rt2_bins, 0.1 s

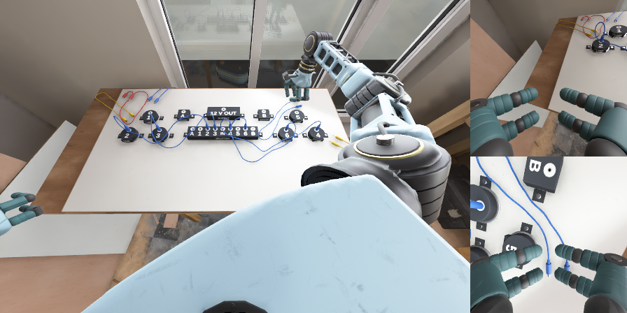R 466 -540 71, -5 16 -99, 97 -23 -9, 15, tips 19 -15 109, 19 16 109, -19 16 109, -19 -15 109. L 460 393 183, 78 0 -62, -18 -95 -23, 26, tips 19 21 109, 19 -21 109, -19 -21 109, -19 21 109. Base. Head -30 61. Camera 109 -34 575, 41 -24 -88, -51 -86 0

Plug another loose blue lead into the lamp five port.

0 128 128 127 128 128 128 221 128 128 128 128 128 128 128 128 128 128 128 128 128 128 128 128 128 128 197 128 128 128 128 128 128 128 128 128 128 128 128 128 128 128 128 128
